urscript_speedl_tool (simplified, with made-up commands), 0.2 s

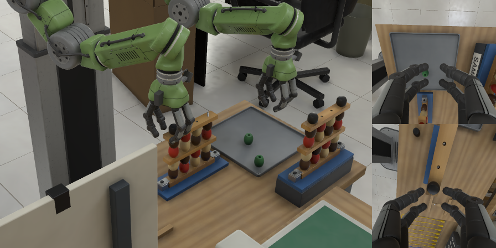R -22 830 1172, -1 100 -1, 84 0 -54, 36, tips 18 -26 146, 18 25 146, -18 23 146, -18 -24 147. L 276 881 1402, 0 100 0, 68 0 -74, 22, tips 19 19 147, 18 -19 146, -18 -19 147, -18 19 146. Base. Camera 1019, 1 57 82, 100 -3 0

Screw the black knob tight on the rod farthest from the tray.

right: speedl(in_tool([0.000, 0.000, 0.000, 0.00, 0.00, 0.00]), a=5)
right: rq_move(192)
right: set_thumb([0.000, 0.007, -0.003])
right: set_index([0.000, 0.000, 0.000])
right: set_middle([0.000, 0.000, 0.000])
right: set_ring([0.000, 0.006, 0.001])
left: speedl(in_tool([0.000, 0.000, 0.000, 0.00, 0.00, 0.00]), a=5)
left: rq_move(212)
left: set_thumb([0.000, 0.000, 0.000])
left: set_index([0.000, 0.000, 0.000])
left: set_middle([0.000, 0.000, 0.000])
left: set_ring([0.000, 0.000, 0.000])
set_base([0.000, 0.000, 0.00])
